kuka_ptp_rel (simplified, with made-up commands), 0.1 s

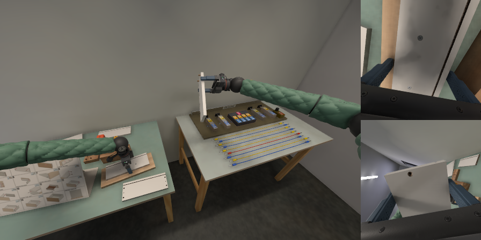R joints 83 51 -87 92 -2 48 -35, 851 -124 501, 1 100 0, 51 -1 -86, 100. L joints 70 60 -104 111 68 -64 -10, 633 341 31, 0 0 -100, 92 40 0, 110. Torso joints 830. Base. Camera 152 0 800, 78 0 -62, 0 -100 0

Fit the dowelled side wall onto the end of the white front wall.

R: GRIP(89.7)
L: PTP_REL {A1 -0.03, A2 -0.07, A3 0.03, A4 -0.05, A5 0.09, A6 -0.02, A7 -0.01}
L: GRIP(69.8)
